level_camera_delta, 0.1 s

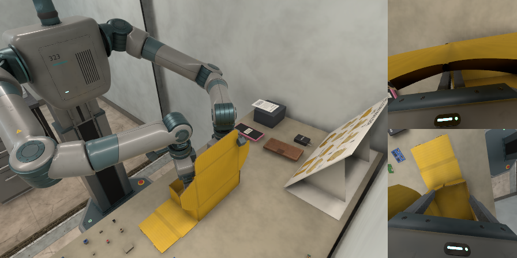R -79 634 525, -1 100 4, -28 -4 96, 109. L 65 682 643, 0 100 0, -72 0 -69, 9. Base. Camera 715, -5 60 80, 100 8 0

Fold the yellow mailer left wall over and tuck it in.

R502501502499500499499 L499498498500500500496
